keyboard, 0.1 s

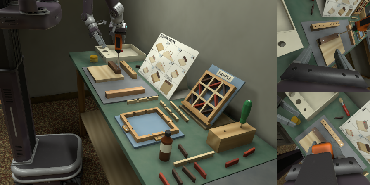R -95 403 1467, 5 87 50, 100 0 -9, 46. L -217 485 1633, 53 71 -46, -16 -45 -88, 75. Base. Camera 637, 3 45 89, 100 -6 0

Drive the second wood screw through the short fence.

R> x10
